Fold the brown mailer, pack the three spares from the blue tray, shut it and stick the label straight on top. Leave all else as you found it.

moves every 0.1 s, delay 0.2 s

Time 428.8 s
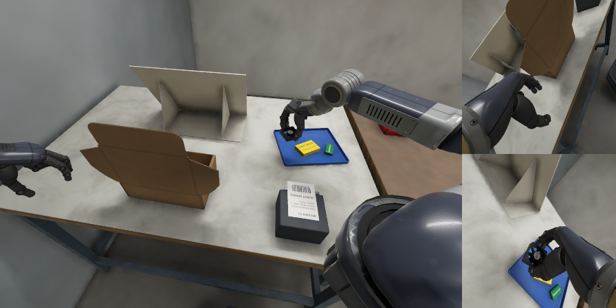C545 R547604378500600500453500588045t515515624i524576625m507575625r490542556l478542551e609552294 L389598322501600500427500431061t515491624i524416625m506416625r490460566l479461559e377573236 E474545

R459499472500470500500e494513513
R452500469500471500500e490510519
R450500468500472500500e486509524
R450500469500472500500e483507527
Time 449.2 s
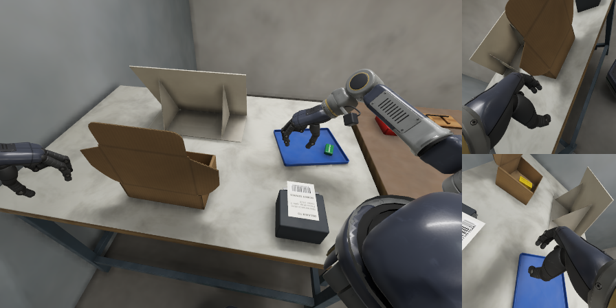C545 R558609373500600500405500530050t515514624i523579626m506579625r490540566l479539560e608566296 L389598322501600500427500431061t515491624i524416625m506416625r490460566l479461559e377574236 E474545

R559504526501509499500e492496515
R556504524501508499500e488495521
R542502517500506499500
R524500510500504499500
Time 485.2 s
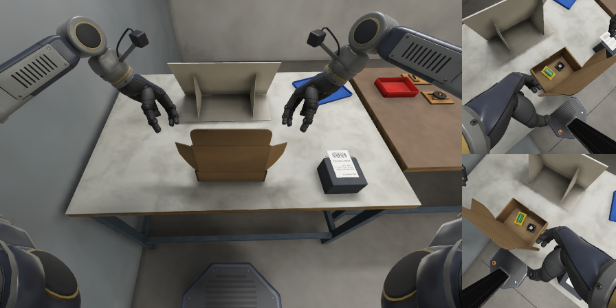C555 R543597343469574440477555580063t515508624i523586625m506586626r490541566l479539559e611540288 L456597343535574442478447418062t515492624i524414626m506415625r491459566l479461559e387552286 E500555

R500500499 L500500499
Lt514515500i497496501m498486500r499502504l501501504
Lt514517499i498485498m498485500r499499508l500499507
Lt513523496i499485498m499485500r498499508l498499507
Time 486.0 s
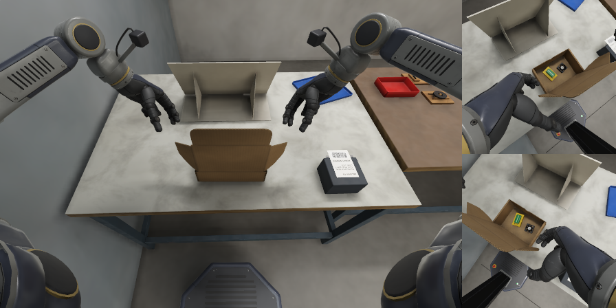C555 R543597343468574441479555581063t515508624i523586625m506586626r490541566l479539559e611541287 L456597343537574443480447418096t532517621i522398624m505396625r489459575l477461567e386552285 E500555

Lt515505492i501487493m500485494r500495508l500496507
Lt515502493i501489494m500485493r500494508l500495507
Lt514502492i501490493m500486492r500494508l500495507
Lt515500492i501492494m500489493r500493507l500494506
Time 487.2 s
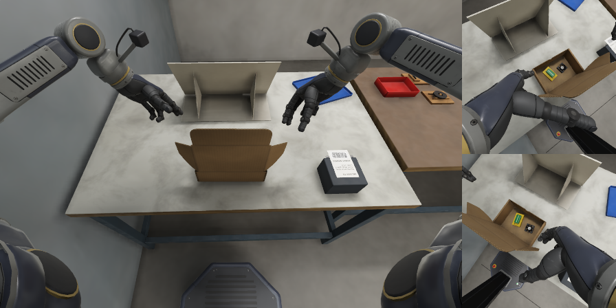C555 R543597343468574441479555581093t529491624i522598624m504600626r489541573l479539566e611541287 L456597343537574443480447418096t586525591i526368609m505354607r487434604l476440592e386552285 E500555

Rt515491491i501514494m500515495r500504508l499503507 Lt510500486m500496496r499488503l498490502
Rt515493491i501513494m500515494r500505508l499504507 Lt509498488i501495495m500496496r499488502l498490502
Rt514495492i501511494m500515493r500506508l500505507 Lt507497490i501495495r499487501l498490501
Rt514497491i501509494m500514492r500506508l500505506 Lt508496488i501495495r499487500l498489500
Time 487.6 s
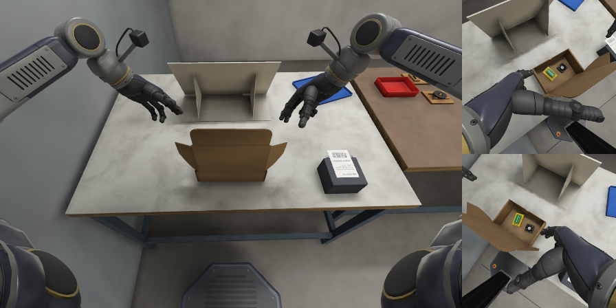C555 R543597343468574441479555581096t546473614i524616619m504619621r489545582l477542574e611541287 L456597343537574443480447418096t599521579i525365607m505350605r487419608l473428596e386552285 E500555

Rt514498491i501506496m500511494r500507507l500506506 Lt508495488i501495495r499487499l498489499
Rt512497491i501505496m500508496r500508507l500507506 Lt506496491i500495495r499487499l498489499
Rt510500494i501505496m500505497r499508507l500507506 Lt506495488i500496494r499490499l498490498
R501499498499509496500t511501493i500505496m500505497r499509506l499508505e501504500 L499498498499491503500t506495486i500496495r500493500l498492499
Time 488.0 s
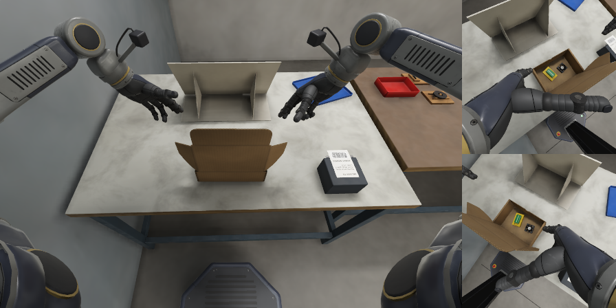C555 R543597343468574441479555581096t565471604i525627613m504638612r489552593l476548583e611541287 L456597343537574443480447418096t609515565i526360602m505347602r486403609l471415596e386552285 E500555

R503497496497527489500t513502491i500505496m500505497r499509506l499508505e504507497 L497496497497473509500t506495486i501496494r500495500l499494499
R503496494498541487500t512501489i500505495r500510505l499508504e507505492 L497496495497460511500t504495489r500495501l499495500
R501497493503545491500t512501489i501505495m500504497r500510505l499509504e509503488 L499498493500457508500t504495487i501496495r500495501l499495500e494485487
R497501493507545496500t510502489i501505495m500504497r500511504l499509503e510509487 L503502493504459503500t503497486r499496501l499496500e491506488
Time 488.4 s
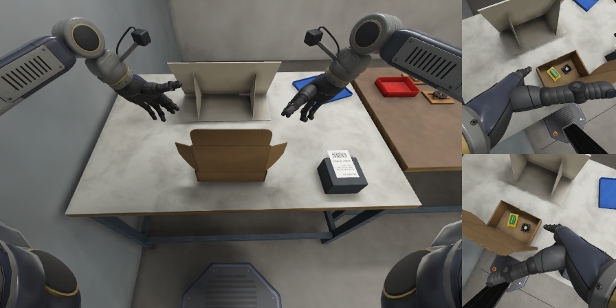C555 R544597343463575445499558581096t580475597i525633608m504645608r488563601l476558590e612542286 L456596342542575449499444417096t617507551i526357598m505347602r485392609l469403595e385547283 E500555

R492507494511543504500t509502492m500504497r499511503l498510503e511512486 L508507494509460497500t502497488r499495500l499496500e492513488
R487513494514540510500t508502490i500505495m500504497r499512503l498510502e510512486 L513512494511460492500t501500491i499500500r499495500l499496499e493509489
R483518493514536516500t507502491i500505495m500503497r499512502l498510501 L518517494512463485500i500501501r500495500l499496499
R481520493515532521500t507499488i500505495r499512501l498510501 L521521493513467480500r500495499l499496499
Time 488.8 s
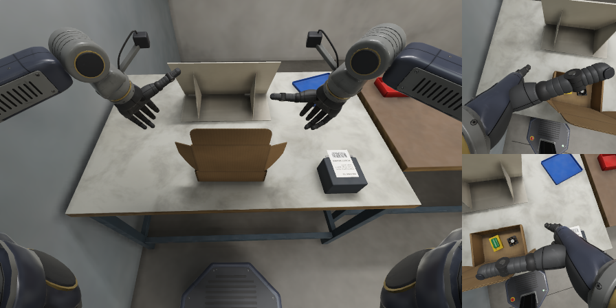C555 R541598342443581486554550568096t594478584i526637605m504650605r487576607l474569595e617545280 L458598342560579487551449431096t622498537i527354594m505347602r485386610l468398595e382545277 E500555

R482518494513526521500i501504494r499513500l498511500 L519519494511474480500i500502501r500495499l499496499
R484515495509518519500t506503493i501504495r499513500l498511499e501549492 L516514496509481482500i500502502r500495499l499496499e500547495
R486511494505510512500t507505489i501504495r499513499l498511499e496548495 L514511495505489489500r500496499l499496499e505547498
R486508492502504505500t508505486i501504494r500510499l498510498e491539501 L514509492r500496499l499496499e509538504
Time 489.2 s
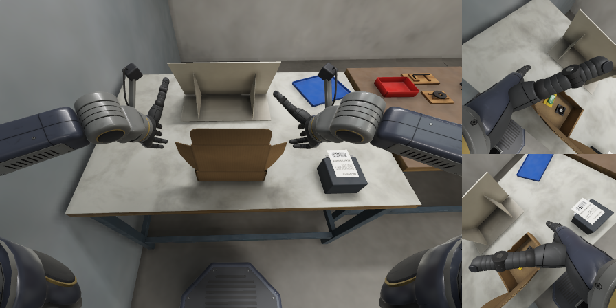C555 R533605341427560532568556549096t604481573i526641600m504653602r486592609l471582596e620558276 L466605341574559532567444451096t623495534i527355595m505347602r484379609l466392594e379557274 E500555

R490505494t507503486r500509499l498507499e492522504 L510505494r500496499l499496499e507522505
Rt505504490r500506500l499506500 Lr500496499l499496498e503507503
R500500499t505504488i500503496r500505501l499504500 Lr499496499l498496498
Rt505504485r500503501l499504500 L500500499r499496499l498496497
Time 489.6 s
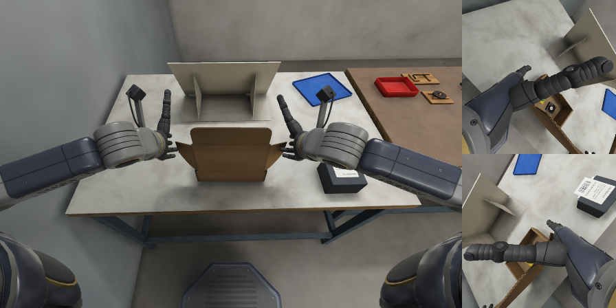C555 R527609339424550542565561545096t613488560i527644597m504653602r485606608l469595595e618575275 L472609339575551542566439455096t623495534i527357597m505347602r484373608l465387592e382573274 E500555

R500500499t504505486r500503501l499504500 Lr499496498l498496497
R495499498502499500500t503505485i500502498r500504501l499504500e496510501 L504499497502501500500r500495498l499496497e503510499
R490498496505498500500t502504486r500504501l499504500e492521501 L510498495505502500500r500495497e506521498
R487498495507497500500i500500499r499504501l499504499e491523500 L513498494507503500500r500496498l499497498e508524499
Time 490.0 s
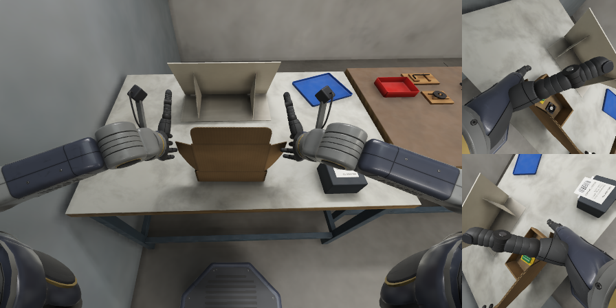C555 R527609339424550542565561545096t620497545i527645595m504653602r485612609l468601595e618575275 L472609339575551542566439455096t623495534i527357597m505347602r483368606l463382589e382573275 E500555

R486498495508497500500i500498502r499504500l499504499e491522500 L513499495507503500500r500495497l499498498e508522499
R486500499510498500500i500498503r499504500l499504499e489526497 L513500499510502500500r500496497e510527495
R486503502512498500500m500499501r500504500l499504499e487533490 L513502502513502499500m500501502r500496496e513534490
R486504502514497500500m500499502r501503500l499504499e485537484 L514504502514502499500m500503503r499495496e514537484
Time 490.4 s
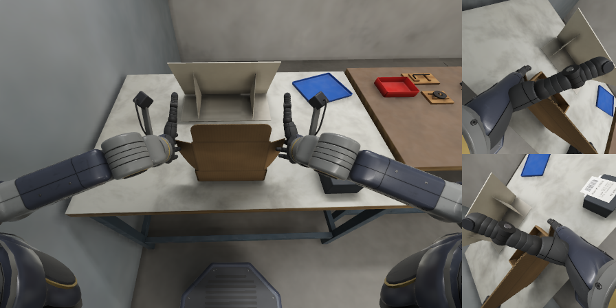C555 R522608338423547544564556553096t622501532i527645595m504654601r484618610l467606594e614584275 L477608338577547543564444447096t623496534i527357597m505346601r483361603l462377586e385582274 E500555

R486505501514498501500i499501498m500500501r503502501l499504499e484537479 L514504500514502499500m499505506e516537481
R485504499512498502500i498504494r503501501l499504499e482534479 L515503499512502499500r500497497e518534481
R484503499509497502500i498504494r503499503l499504498e481530482 L515503499509502499500m500508508r500500499e519530483
R483502499506497501500i500504494m500501498r500498504l498504497e481525487 L515502499506502500500m500506506r500496494e519526488
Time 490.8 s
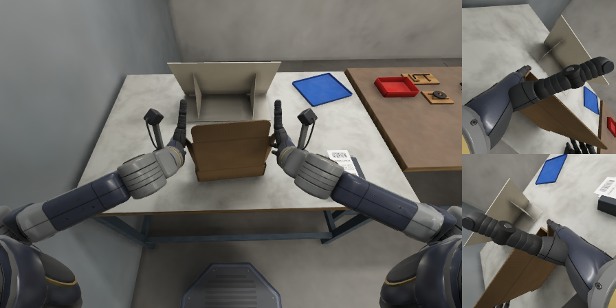C555 R516609339422538550562544565096t622501531i527644596m504654602r484627607l466612593e608599268 L483609339579537549562456435096t623496534i527357597m504346601r482354597l462377585e391598268 E500555

R484501499503498501500i501502497m500502497r498497504l498504497e484517495 L515501499503502500500m501503503r500496494e516517495
R489500499i501501499m500503496r495498503l499504498e491508500 L510500499m501497497l499500501e509508500
R496500500501499501500i502502497m501505494r496505497l499503498e498502501 Lm502494493r500496494e502502501
Ri503504494m501505494r499508494l499503498 L501500499m502492490r500497496l498501501
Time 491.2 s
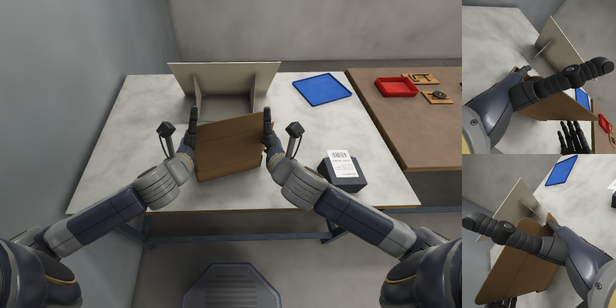C555 R510610339420532550560538571096t622501531i526646594m504654602r485628610l464617590e600610263 L490610339580532551560462429096t623496533i527357597m504351606r482354596l462377585e399609263 E500555

Ri503503494m501504494r501509494l499504496 Lm502493491l497501500
Ri502503494m500499501r501507495l499503497 Lm500497496r499496494l496499498
Ri499499502r500505496 Lm499503504r499496494l500500499
Ri498498502r500505496 Lm498507509r499498497l503500500
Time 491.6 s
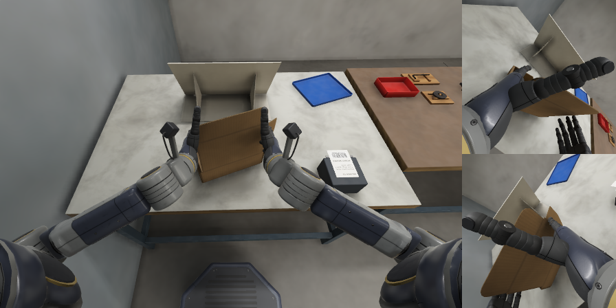C555 R509610339419531550559538571096t622501531i529649589m505658596r483636605l462622586e600610263 L491610339580532550560462429096t623496533i527357597m506342596r482351592l460377585e400609263 E500555

Ri498498503 Lm497509511r500502503
Ri499496505r500503497 Lm497509510r501504507
Rr500502498 Lm497509509
Ri500497504 Lm499505505
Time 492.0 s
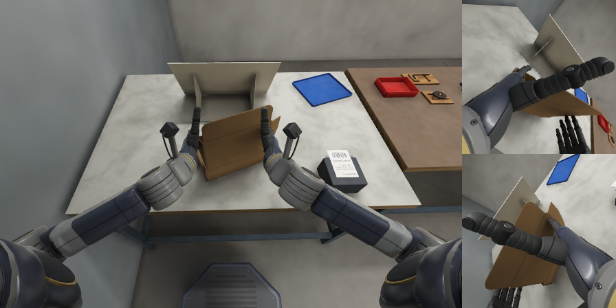C555 R509610339419531550559538571096t622501531i527647592m505655601r483643600l462623585e600610263 L491610339580532550560462429096t623496533i527357597m504346601r481349589l461377585e400609263 E500555

Ri500497504 Lm500499500
Lm503495496
R503499498i500498501 L499499498m504491490
R512499495i500500499 L495499495m505494492
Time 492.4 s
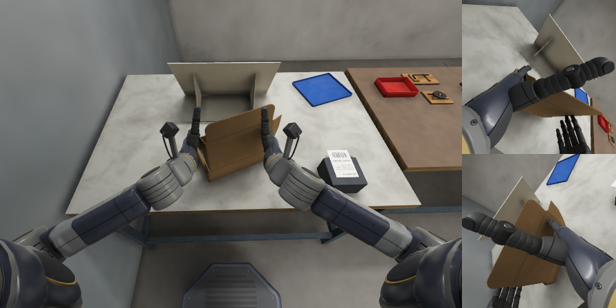C555 R509610339419531550559538571096t622501531i527644597m505654601r483645597l462623585e600610263 L491610339580532550560462429096t623496533i527357597m503352608r482353596l461377585e400609263 E500555

R523500496 L491500492m504496494
R533500503e527478481 L490500489m501497495r500498497
R538500511e529471484 L490499487m498502502r499497496
R540500515i500501500 L488499486m497503504r500498498
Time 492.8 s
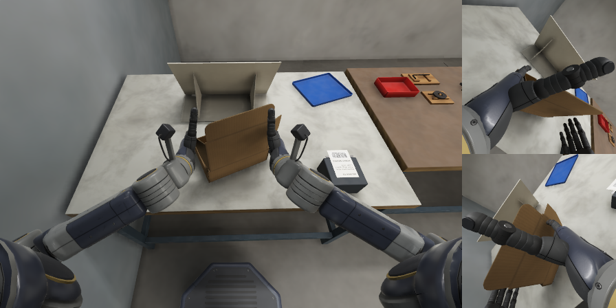C555 R514610338419531550559538571096t622501531i527642597m505654601r483645597l462623585e604607258 L488610337580532550560462429096t623496533i527357597m508344598r482353596l461377585e398609261 E500555

R537501519498501500500 L488500488m497504505r500499499e491496479
R527504527493502499500 L491502495497499500500r500502502e499503486
R516506535489503499500i500500499 L493504502493498500500r500502503e504505499
R507507540487504499500i500501498 L493506507490497500500m500500501r500502503
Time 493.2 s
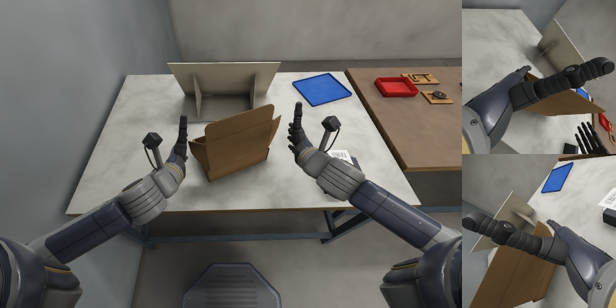C555 R531611345419532550559539571096t622501531i527644597m505654601r483645597l462623585e615595253 L483610332580532550560462429096t623497533i527357597m505346600r482352594l461377585e393606253 E500555

R498506541488504499500i500500499e493477550 L492507508489496500500r500502502
R487503537492502500500e485484548 L494507509489497501500r500501500
R480500531497501500500i500499501e482493539 L497505509491497501500r500500499
R484500520 L501502507m500500499r500500499
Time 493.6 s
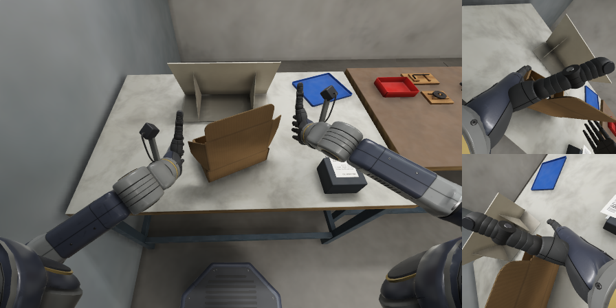C555 R535614362422541547563550560096t622501531i527644596m505654601r483645597l462623585e616583271 L480613335578539549563453438096t623497533i527357597m504346601r482354597l461377585e395608255 E500555

R491500510 L504500505m500499499r500500501
R496499503 L503499501500500500500m500500499
L501499499m500501500
Lm500501501
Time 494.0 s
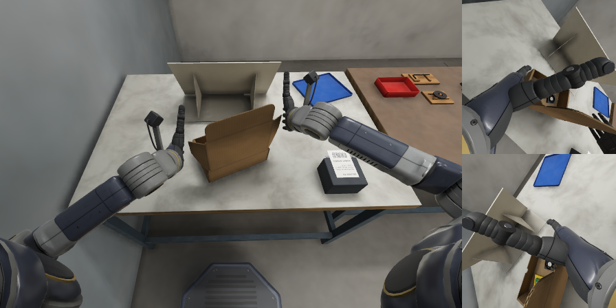C555 R528615372422543546563552558096t622501531i527643596m505654601r483645597l462623585e610581283 L480615338576543548564448444096t623497533i527357597m504346602r482355597l461377585e398608261 E500555

hold
Lr500500499
hold
R497499497 L506499502r500500499
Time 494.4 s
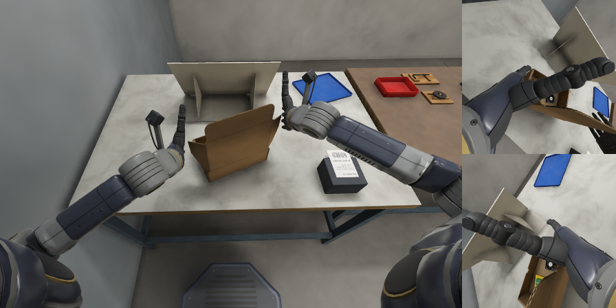C555 R528614373423543547563552558096t622501531i527643596m505655601r483645597l462623585e610581284 L481615338576543548564448444096t623497533i527357597m504346602r482355598l461377585e398608262 E500555

R492498494499500500500 L513498506
R491499495 L513499506
R494500497 L508500503
R496499499 L505500504r500500501
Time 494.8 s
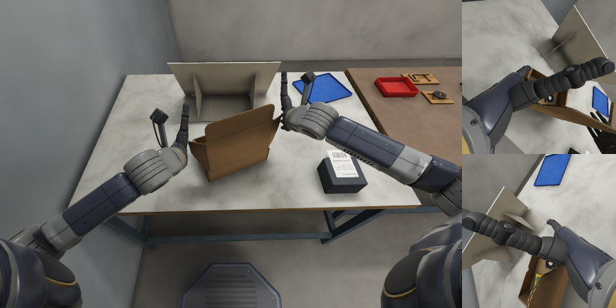C555 R526614372423543546563552557096t622501531i527643596m505655601r483645597l462623585e609582284 L483614340576543548564448444096t623497533i527357597m504347602r482355597l461377585e400609265 E500555

R495499501 L506499507
R494500503m499505494 L508499509e505497514
R494500503 L510500509
R497499500m499504493 L507499506r500500499
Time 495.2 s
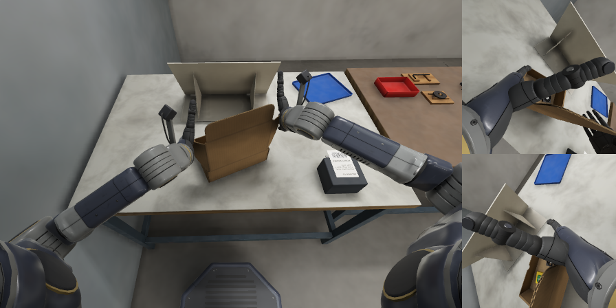C555 R524614372423543546563552557096t622501531i527643596m505655601r483645597l462623585e608582286 L487615343576543548565448444096t623497533i527357597m504347602r482354597l461377585e403609269 E500555

R499499495501500500500m500498502 Lr500498497
R500499488m500495506r499500500e503501495 L498499499r500498496
R499499482501500500500m500495507r499499501e505503492 L496499499501500500500r500501500
R499500477502500500500e504512486 L495500499502500500500r500502503
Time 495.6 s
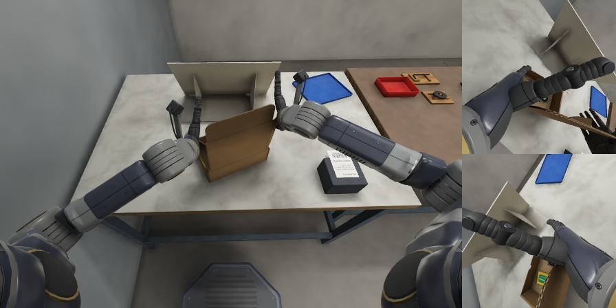C555 R522615372423543547563552557096t622501531i527643596m504659594r483645597l462623585e607583286 L489615345576543548565448444096t623497533i527357597m504347602r482354596l461377585e405609273 E500555

R499501473502500500500e502522480 L495500500502500500500
R499500471r499498503e502522479 L495500500502500500500
R499499470501500500500r500500501e501520479 L495500500
R499500470501500500500i499499502r501500500e498522476 L494500500501500499500
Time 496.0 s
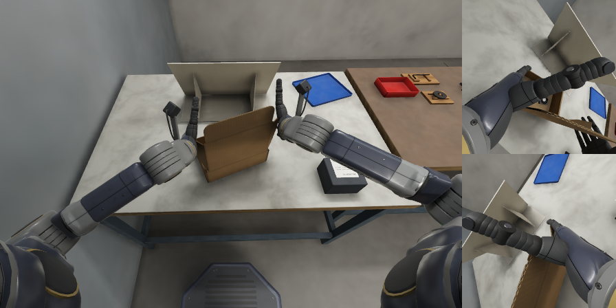C555 R522615363423542548563550559096t622501531i527644596m504654601r482645598l462623585e609588280 L487615346576543549565450443096t623497533i527357597m504347602r482354596l461377585e403609271 E500555

R498500472501500500500i498497504r501501499e498520478 L494499501
R497499475i498496505r500503496e499512484 L495499501501500500500
R496500478i498496505e501506489 L496500501r500501501
R497500484i499497504
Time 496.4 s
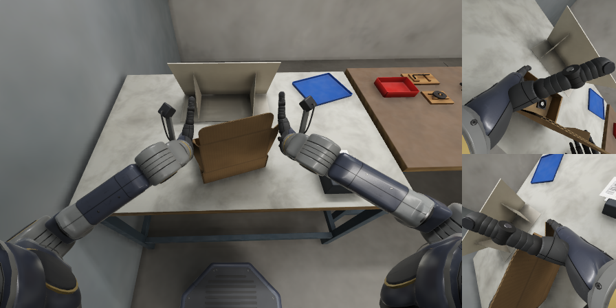C555 R522614349423541549564549559096t622501531i526644597m504654601r483644600l462623585e608598269 L485615347577541549564450442096t623497533i527357597m504347602r482355597l461377585e401608268 E500555

R498500490i500498502 L498500500l500500501
R499500494i501501498r500502497 Ll499501502
Ri502504495 Lr500500499
Ri501504495 Ll499501500
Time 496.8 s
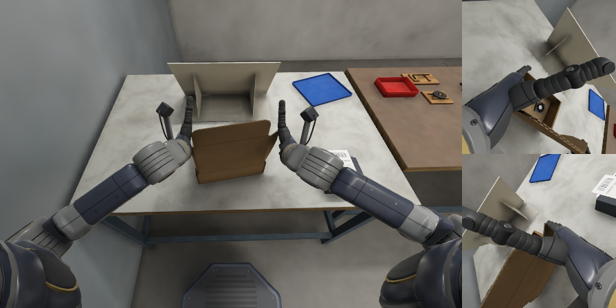C555 R521615343423541549564549559096t622501531i526642599m504654601r482646597l462623585e609599266 L484615347576541550564451442096t623497533i527357597m504347602r482356598l461376584e401608268 E500555

Ri501504495r500503496 Ll498498496
Ri500503496 Lr500499500
Ri500499500
Ri499499501r500501498 Ll502501501
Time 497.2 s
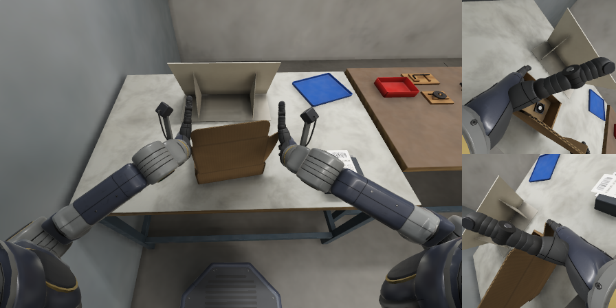C555 R521615343423541548564549559096t622501531i527645595m504654601r482646597l462623585e609599266 L484615347576541550565451442096t623497533i527357597m504347602r482356597l460377584e401608268 E500555

Ri499497503 Lr500501501l503502503
R501499500 Lr500500499
R504499501r499503496 L496499496r500498497
R507499502501499500500i500499502 L491499494r500500499
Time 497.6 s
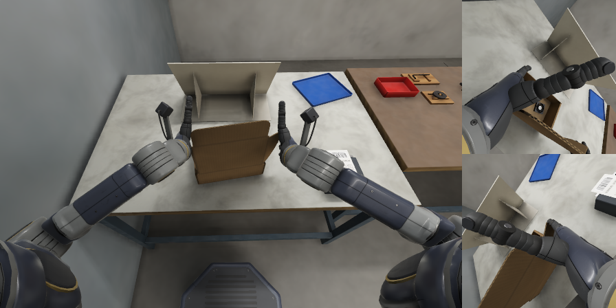C555 R521615343423541548564549559096t622501531i527645595m504654601r483646597l462623585e609599266 L484615347576541550564451442096t623497533i527357597m504347602r482355597l461376583e401608268 E500555

R508498501502496501500i500500501 L488499492r500501501l500500501
R508497498503493501500r500501498 L488500490
R507496496504492500500i500500499 L491498489502498500500e495501486
R506496496505492500500i500501498 L493496488505495501500e500505485
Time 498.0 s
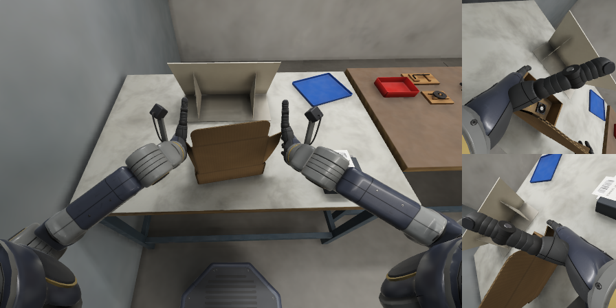C555 R524614344421540546561549563096t622501531i527644597m504654601r482647595l462623585e613596261 L480615345576541550564451442096t623497533i527357597m504347602r482355597l462376584e398608262 E500555

R506496496505492501500i500500499r500503497 L493493485508493501500e504509480
R505496495504492501500 L493492483509492500500e505510478
R503496495504492501500r500502497 L497494487506494500500e506508486
R501496496504492500500r500498503 L502496493503497500500e506506496
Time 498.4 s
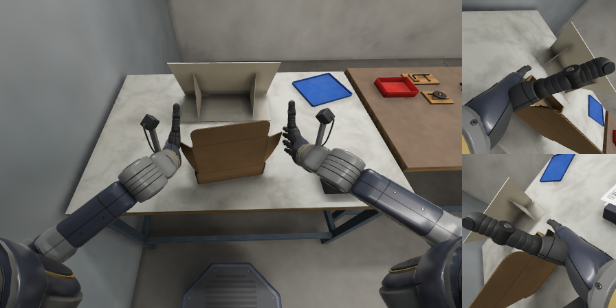C555 R526613342416537539553545572096t622501531i527644596m504654601r482646597l462623585e617592257 L477613340573538557569455443096t623497533i527357597m504347602r482355597l462377585e398610256 E500555

R501497497503494500500 L502498498502499500500e504503500
L501500499e501501500
R500499499500499500500r500500499 Le501500500
R499499498r500501498
